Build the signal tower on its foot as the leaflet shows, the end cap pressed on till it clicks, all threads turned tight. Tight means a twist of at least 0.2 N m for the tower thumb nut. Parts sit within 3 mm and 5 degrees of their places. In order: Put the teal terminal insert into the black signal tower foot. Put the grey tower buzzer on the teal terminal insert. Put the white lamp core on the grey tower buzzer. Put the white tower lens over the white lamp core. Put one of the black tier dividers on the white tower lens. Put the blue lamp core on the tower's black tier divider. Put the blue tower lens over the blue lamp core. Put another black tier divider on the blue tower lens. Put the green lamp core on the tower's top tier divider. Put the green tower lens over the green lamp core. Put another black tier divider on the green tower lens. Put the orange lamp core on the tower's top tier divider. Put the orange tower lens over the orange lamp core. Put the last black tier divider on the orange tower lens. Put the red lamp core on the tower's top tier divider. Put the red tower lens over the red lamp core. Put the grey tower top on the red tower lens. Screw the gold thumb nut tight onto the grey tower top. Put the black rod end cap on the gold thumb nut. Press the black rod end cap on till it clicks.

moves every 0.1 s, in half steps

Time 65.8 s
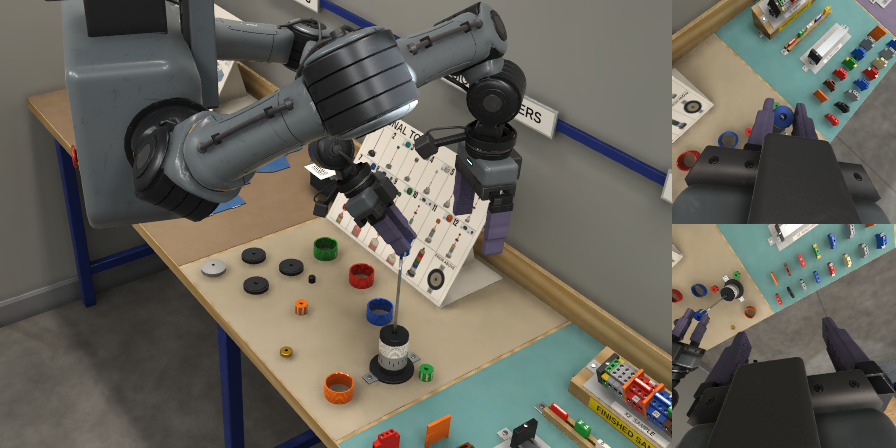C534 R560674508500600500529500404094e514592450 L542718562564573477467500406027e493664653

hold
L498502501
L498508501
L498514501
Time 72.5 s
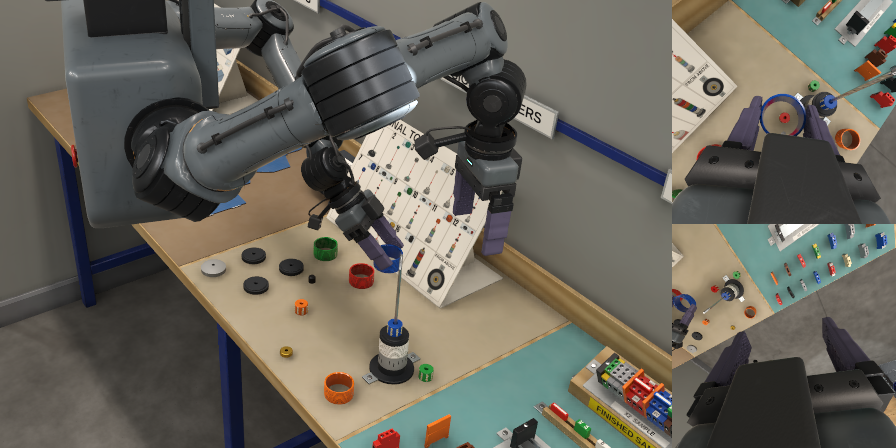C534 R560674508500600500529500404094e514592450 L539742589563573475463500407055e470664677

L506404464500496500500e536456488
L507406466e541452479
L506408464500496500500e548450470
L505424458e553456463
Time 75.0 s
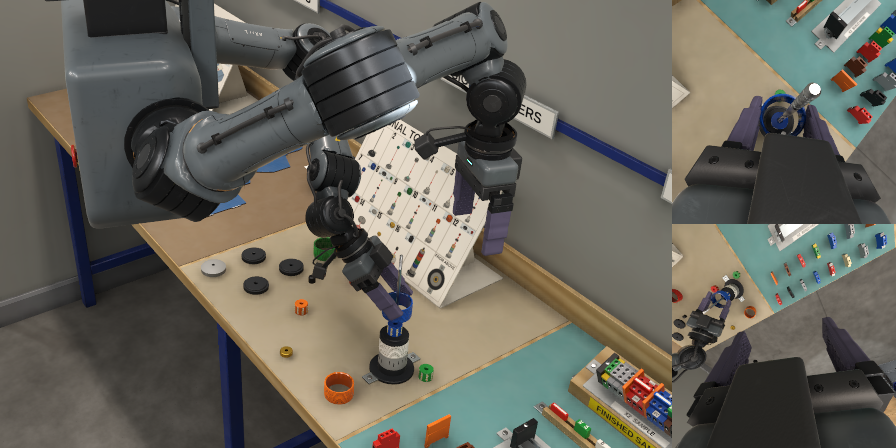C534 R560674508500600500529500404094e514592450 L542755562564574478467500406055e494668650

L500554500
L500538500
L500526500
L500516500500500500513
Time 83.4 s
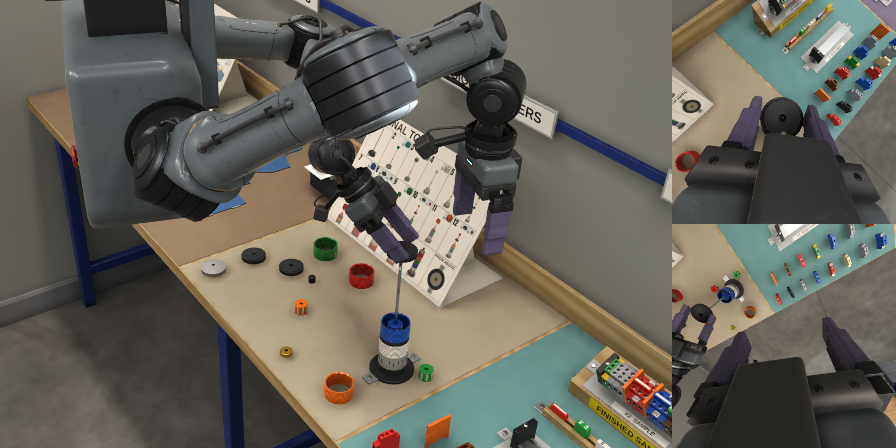C534 R560674508500600500529500404094e514592450 L542721562564573478467500406055e493663654

L498534501
L500558500e484528509
L500580500e482532508
L500594500e483534506
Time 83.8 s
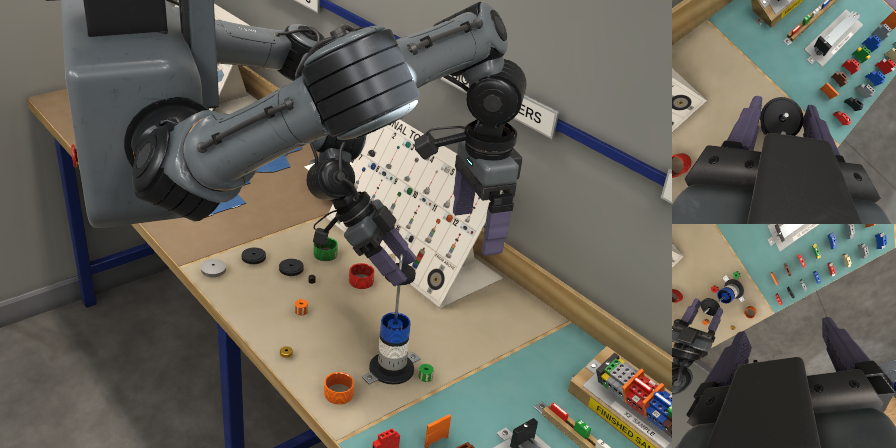C534 R560674508500600500529500404094e514592450 L542736562564573478467500406055e491669655

L498598501e487530501
L498590501e493524494
L498576501e498520490
L500558500e500516489
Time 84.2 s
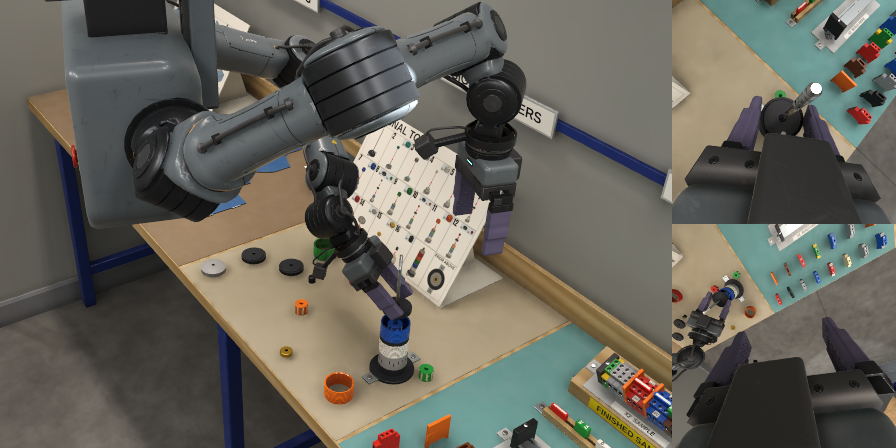C534 R560674508500600500529500404094e514592450 L542753562564573478467500406055e489675654

L500544500e500512491
L500528500e501508493
L498516501500500500513e500504496
L500508500
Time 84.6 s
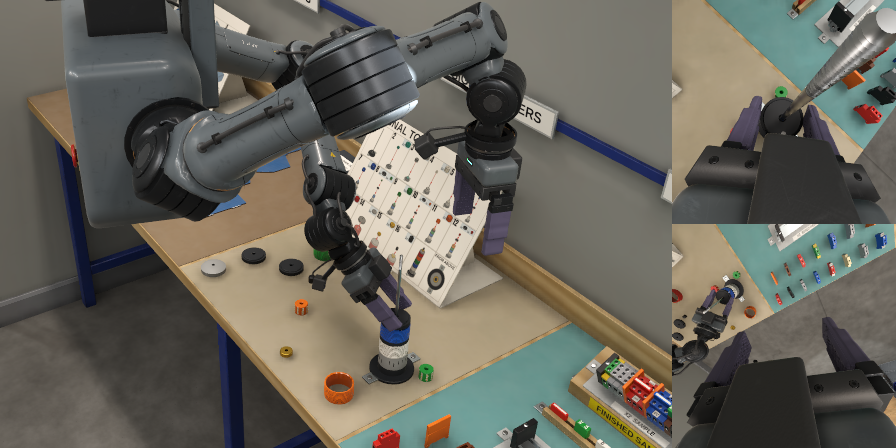C534 R560674508500600500529500404094e514592450 L542760562565573478467500406055e489677652

L500504500
hold
hold
hold
L488500503500502500500
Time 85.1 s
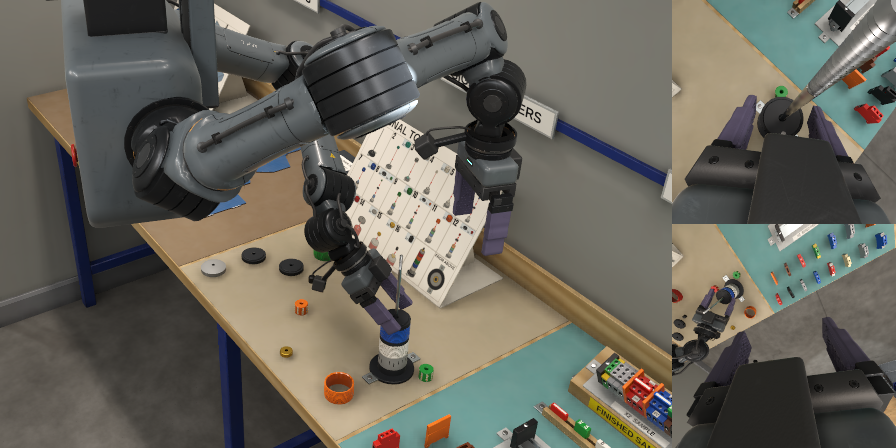C534 R560674508500600500529500404094e514592450 L542760562564573478467500406068e489677652

L474500510500506500500
L453500521500510500500
L441500531500518500472e482472543
L455502538500526500500e480462548
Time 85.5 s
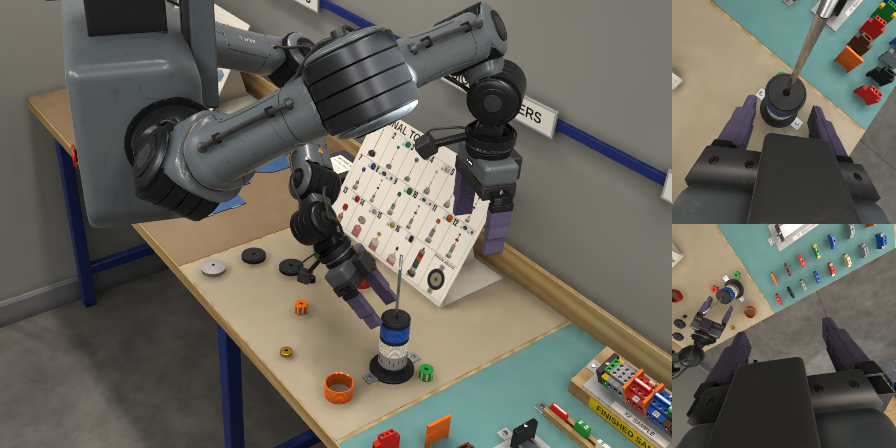C534 R560674508500600500529500404094e514592450 L533760567562573472459500409068e486673658

L482500543498532501500e470466551
L504500542498536501500e461476550
L515500539500536500500e462484543
L522500539500534500500e469486534
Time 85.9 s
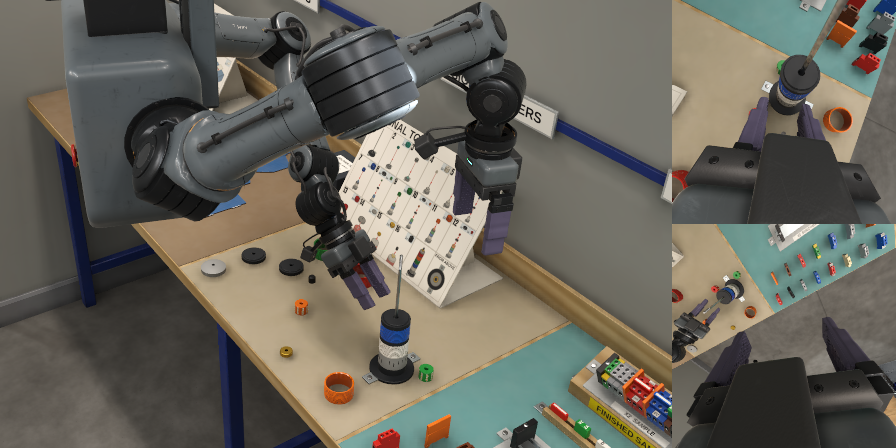C534 R560674508500600500529500404094e514592450 L532760576553573457437500422040e479667669

L525500537500534500500e484478523
L526502532500536500500
L527502525500536500500
L526502519501536502500
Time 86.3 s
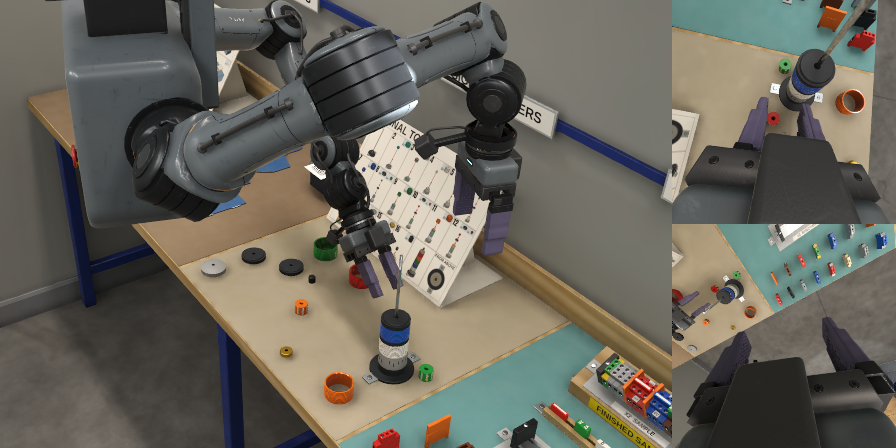C534 R560674508500600500529500404094e514592450 L538761583540573444419500442040e478663672

L528504514501534502500
L529506507498534501500
L530506499498536501500
L532508492500536500500
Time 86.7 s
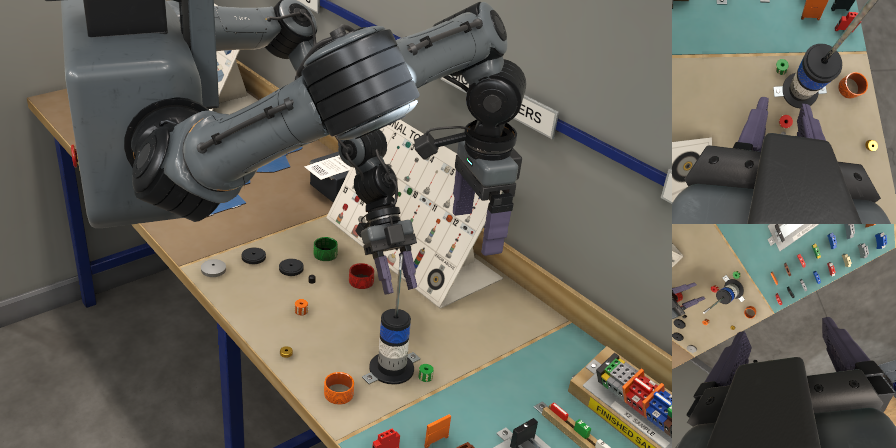C534 R560674508500600500529500404094e514592450 L544762585523573436406500466040e484661666

L533508485500534500500
L533510481500534500500
L535510476500534500500
L534510474500534500500
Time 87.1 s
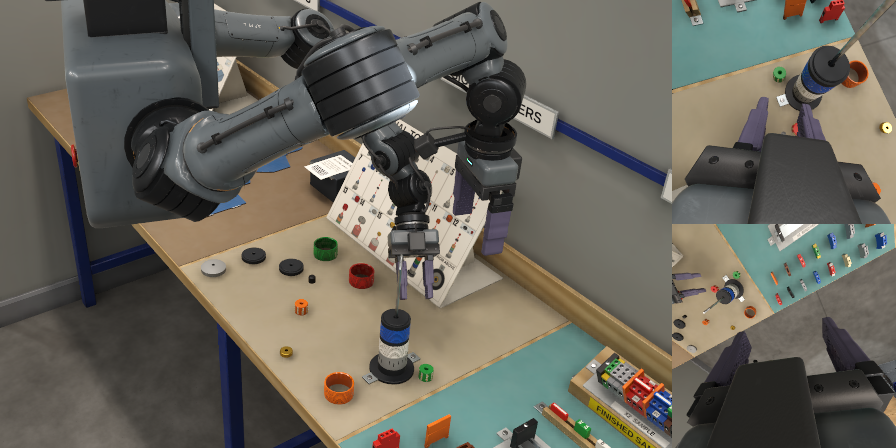C534 R560674508500600500529500404094e514592450 L552764581505573432400500493040e494662653

L533512472500536500500
L533512470500534500500
L532510468502532499500
L526508466502530499500
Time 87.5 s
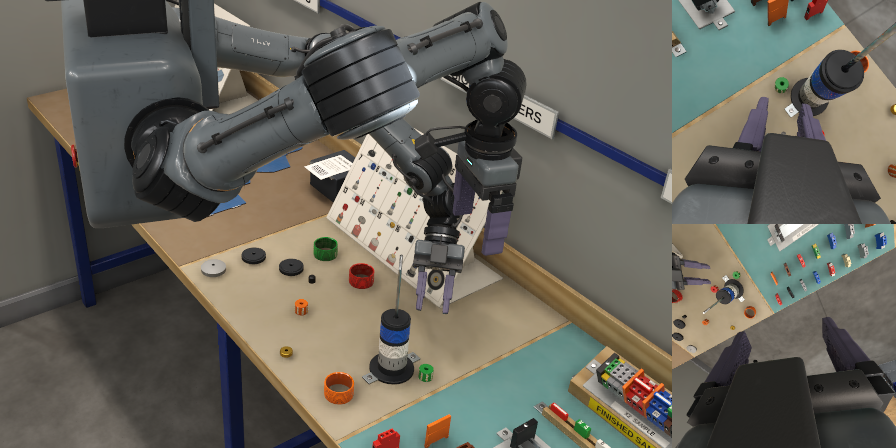C534 R560674508500600500529500404094e514592450 L559766574487573433402500519040e502666632

L517508460500526500500
L499506450500518500500
L486504445500512500500
L480502450
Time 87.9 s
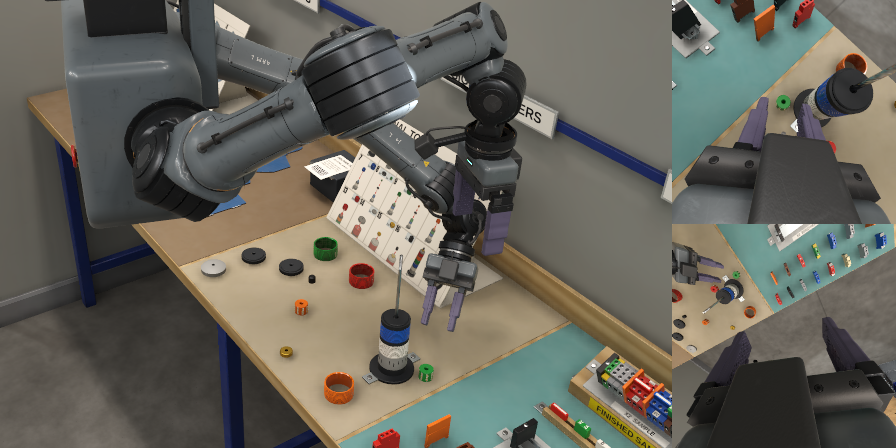C534 R560674508500600500529500404094e514592450 L560767565477573435406500533040e504672616

L478502455
L482500471
L490500483
L497498493
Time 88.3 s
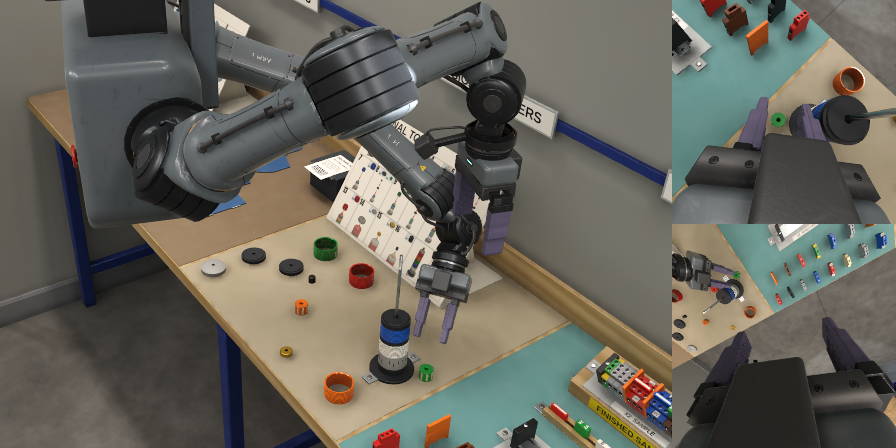C534 R560674508500600500529500404094e514592450 L555768556476573436406500534040e504670616

L498498496
L500500500
hold
hold
R500510500e500510500 L500510500e500510500
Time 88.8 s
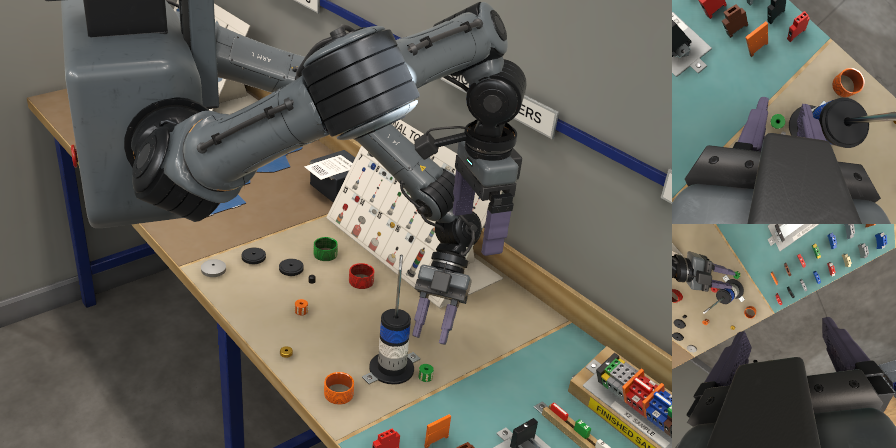C534 R560674508500600500529500404094e514592450 L555768556476573436406500534040e504670617

R500526500e500526500 L500526500e500526500
R500542500e500540500 L497542499e500540496
R500548500e502544499 L500548500e499548492
R500546500e502542499 L500546500e499546494
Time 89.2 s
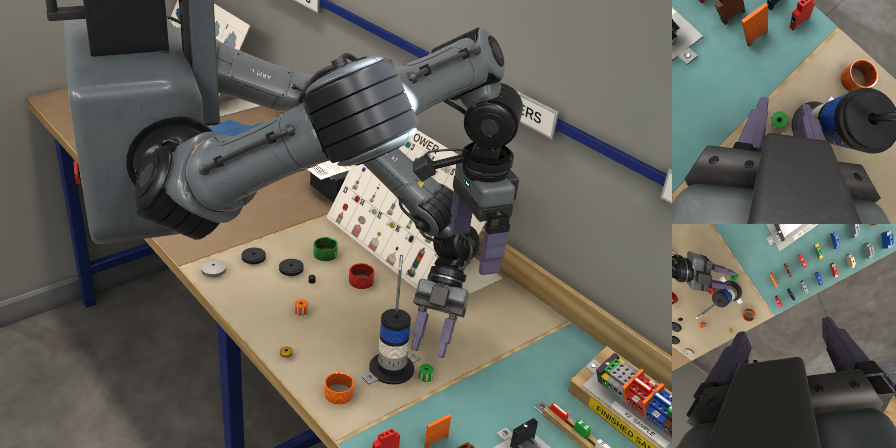C534 R560684508500600500528500404094e515600450 L555777556476573436406500534040e504678616

R500540500e500538500 L500540500e499540498
R500530500e498534501 L500530500e502530505
R500516500e496524500 L500516500e504516509
Le503504507
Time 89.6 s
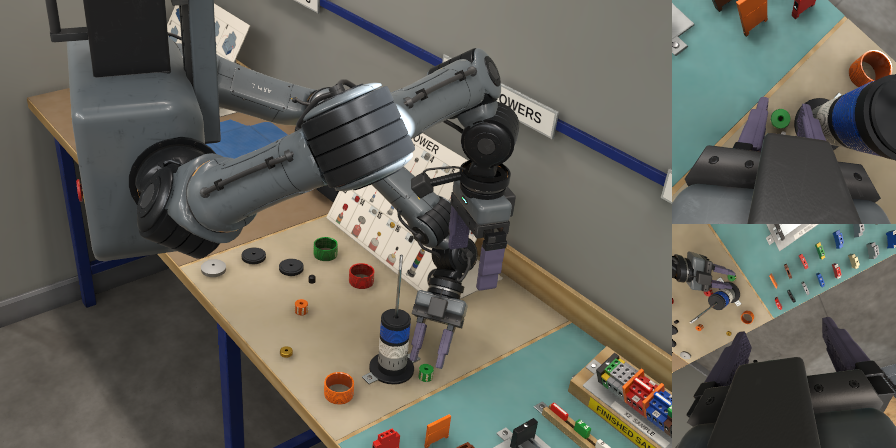C534 R560689508500600500529500404094e514607450 L555783556476573436406500534040e504685616

hold
R500500500
hold
hold
L500510500
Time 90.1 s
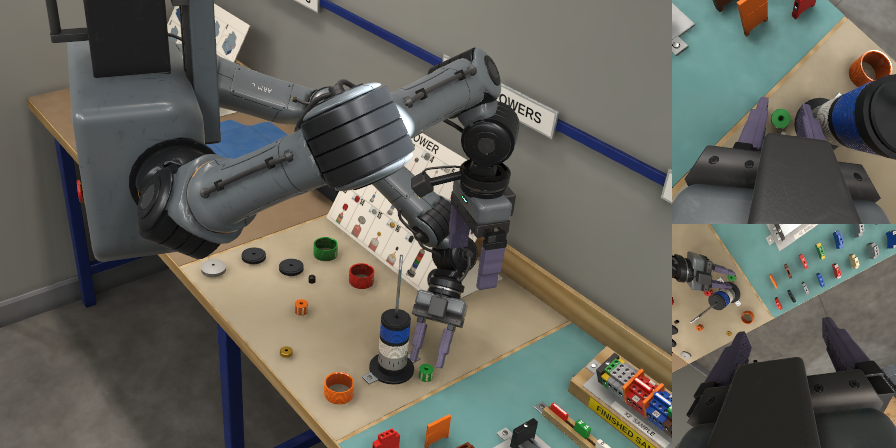C534 R560689508500600500529500404094e514607450 L555783556476573436406500534040e505684617

L500520500502502499500
L497522499
L499520498500500500481
L500514500
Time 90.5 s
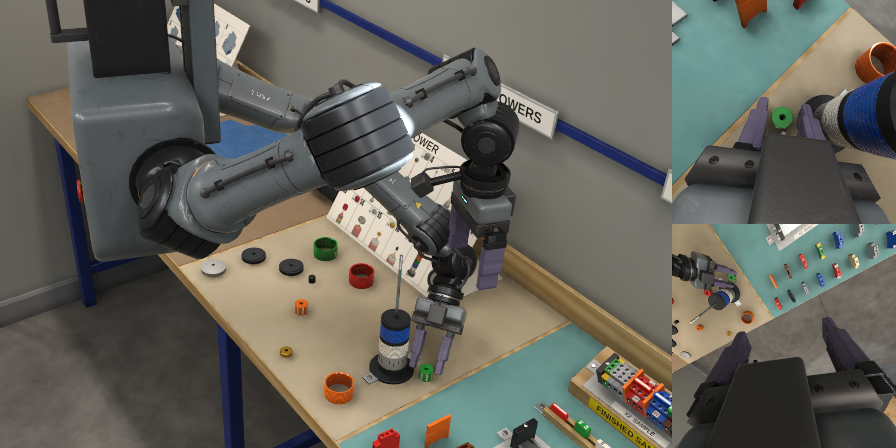C534 R560689508500600500529500404094e514607450 L555787556476573436406500535040e503689613

L500508500
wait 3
L500500500500500500495
hold
hold
L500488500
